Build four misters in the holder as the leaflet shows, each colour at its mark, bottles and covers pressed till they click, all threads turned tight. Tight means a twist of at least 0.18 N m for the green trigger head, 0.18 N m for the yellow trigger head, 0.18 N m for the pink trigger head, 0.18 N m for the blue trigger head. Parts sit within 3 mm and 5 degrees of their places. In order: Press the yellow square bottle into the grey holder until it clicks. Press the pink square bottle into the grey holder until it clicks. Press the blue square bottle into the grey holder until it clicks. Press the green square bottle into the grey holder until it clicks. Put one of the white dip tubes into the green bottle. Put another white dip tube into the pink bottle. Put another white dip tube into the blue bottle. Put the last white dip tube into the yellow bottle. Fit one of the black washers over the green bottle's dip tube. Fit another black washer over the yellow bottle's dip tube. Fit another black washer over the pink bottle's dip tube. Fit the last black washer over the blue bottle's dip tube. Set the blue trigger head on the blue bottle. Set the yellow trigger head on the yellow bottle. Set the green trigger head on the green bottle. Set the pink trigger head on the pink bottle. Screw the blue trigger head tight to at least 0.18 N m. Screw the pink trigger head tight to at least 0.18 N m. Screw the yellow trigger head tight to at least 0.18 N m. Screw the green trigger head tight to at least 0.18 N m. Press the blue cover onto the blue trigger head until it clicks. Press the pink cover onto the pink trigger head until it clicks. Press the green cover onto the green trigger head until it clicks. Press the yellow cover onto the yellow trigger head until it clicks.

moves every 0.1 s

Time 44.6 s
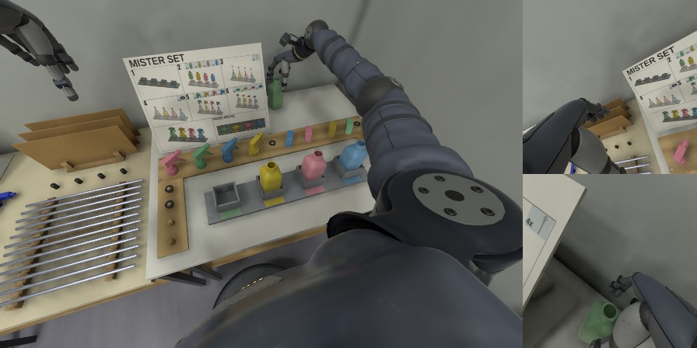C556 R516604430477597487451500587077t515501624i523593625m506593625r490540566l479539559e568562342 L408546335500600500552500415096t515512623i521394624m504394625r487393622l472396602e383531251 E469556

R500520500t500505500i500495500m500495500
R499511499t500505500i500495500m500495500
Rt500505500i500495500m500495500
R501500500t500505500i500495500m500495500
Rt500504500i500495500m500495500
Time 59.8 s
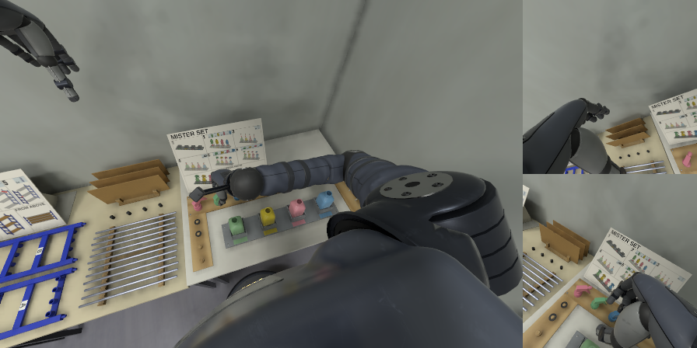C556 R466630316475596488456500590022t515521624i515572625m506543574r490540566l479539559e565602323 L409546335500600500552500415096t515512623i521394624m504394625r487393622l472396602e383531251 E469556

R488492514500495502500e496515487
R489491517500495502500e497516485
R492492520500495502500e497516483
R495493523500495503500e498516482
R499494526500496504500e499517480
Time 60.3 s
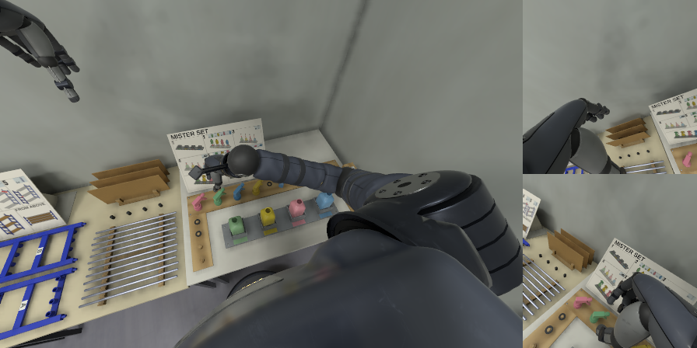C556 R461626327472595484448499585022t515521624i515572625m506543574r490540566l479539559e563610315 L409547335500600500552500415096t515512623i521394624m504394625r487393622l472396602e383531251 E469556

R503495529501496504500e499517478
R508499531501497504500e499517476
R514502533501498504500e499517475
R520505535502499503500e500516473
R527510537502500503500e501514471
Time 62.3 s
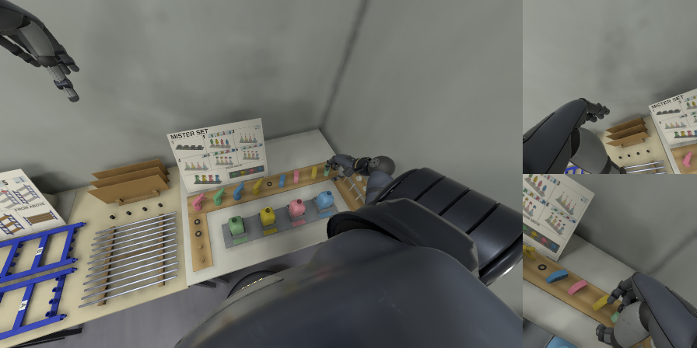C556 R578661357482598503470492595022t515521624i515572625m506543574r490540566l479539559e571626260 L409546335500600500552500415096t515512623i521394624m504394625r487393622l472396602e383531251 E469556

R559506472500505493500e505497485
R553504471500504494500e505497485
R548502472501503494500e505497487
R543501474500503494500e504497489
R537499476500503495500e504497490
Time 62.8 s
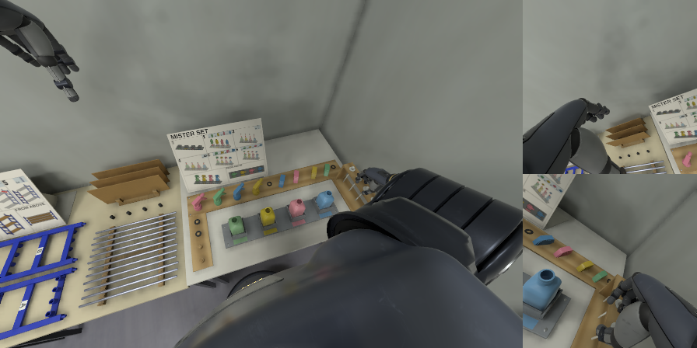C556 R606663342493600504476494597022t515521624i515572625m506543574r490540566l479539559e574625253 L409546335500600500552500415096t515512623i521394624m504394625r487393622l472396602e383531251 E469556

R531499478500503496500e503498491
R525499481500502497500e502498493
R520499484500502497500e502498494
R515499488e501498495
R509499492e501499497
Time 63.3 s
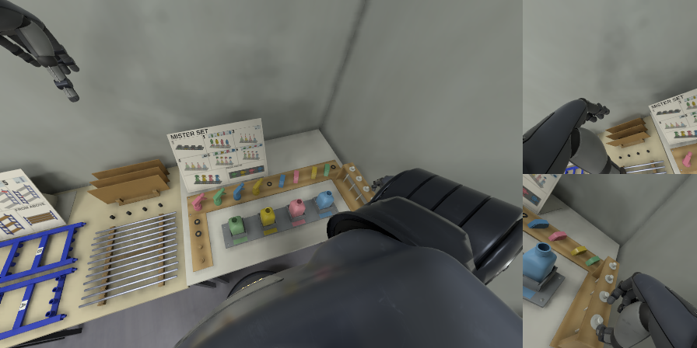C556 R617663333498600505479495598022t515521624i515572625m506543574r490540566l479539559e575624249 L409546335500600500552500415096t515512623i521394624m504394625r487393622l472396602e383532251 E469556

R505499497500500499500
R502500499
hold
hold
R499506500t500504500i500498500
R499512500t500505500i500497500
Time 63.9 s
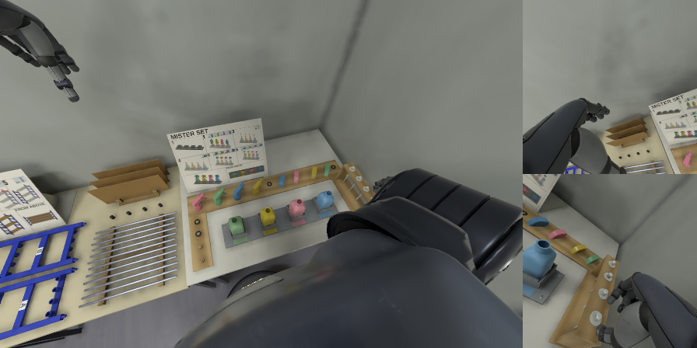C556 R618663332499600505479495598021t515522624i515572625m506543574r490540566l479539559e575624249 L409546335500600500552500415096t515512623i521394624m504394625r487393622l472396602e383531251 E469556

R500515500t500505500i500496500
R500513500t500504500i500496500
R499508500t500504500i500496500
Ri500496500
Rt500503500i500496500
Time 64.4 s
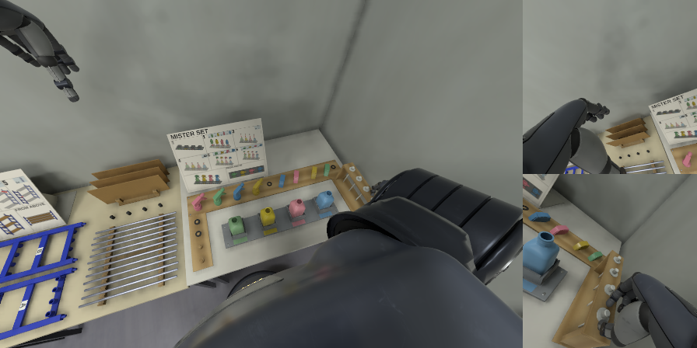C556 R618669332499600505479495598011t515529624i516566625m506543574r490540566l479539559e574624249 L409546335500600500552500415096t515512623i521394624m504394625r487393622l472396602e383531251 E469556

Rt500504500i500496500
Ri500496500
Rt500504500i500496500
Rt500504500i500496500
Rt500504500i500496500
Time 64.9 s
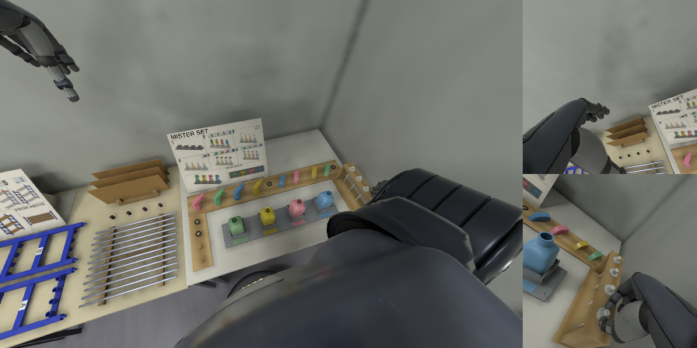C556 R618669332499600505479495598003t515534624i516560625m506543574r490540566l479539559e574624249 L409546335500600500552500415096t515512623i521394624m504394625r487393622l472396602e383531251 E469556

Rt499499500i500496500
hold
Rt500505499i500496499r500500499
Rt501511497i501494497m500500497r500500497l500501498
Rt502514496i502491496l500500497
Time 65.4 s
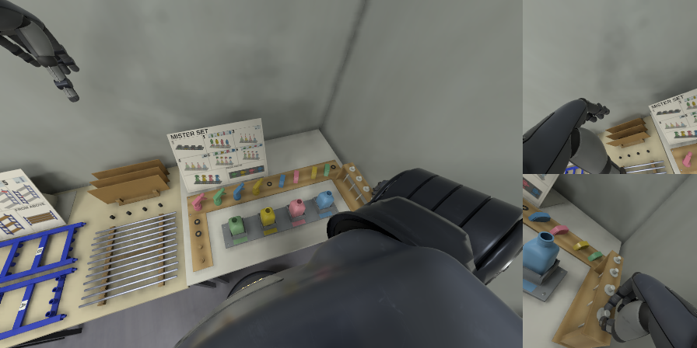C556 R618669332499600505479495598001t515535624i516558625m506543574r490540565l479539559e574624249 L409546335500600500552500415096t515512623i521394624m504394625r487393622l472396602e383531251 E469556

Rt502512496m500500497r500500497l501500497
R501497500i502490497m500500497r500500497l501501498
R500488500i501490497m500500497r500500497l501501498
R500476500m500500497r500500497l500500498
R500462500t502510497m500500497r500500497l500500498
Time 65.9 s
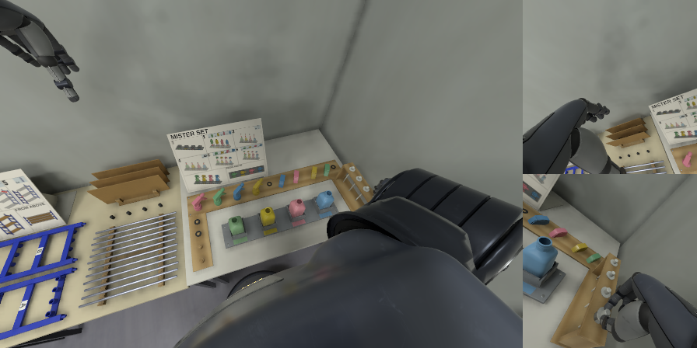C556 R618663332499600505480495598000t515536624i516558625m507543569r490540560l479540555e575623248 L409546335500600500552500415096t515512623i521394624m504394625r487393622l472396602e383531251 E469556

R500452499e511496500
R500447499m500500497r500501497l500501498
R497448500500499500500
R481461497500493500500m500500497l500501498
R463477494500486500500
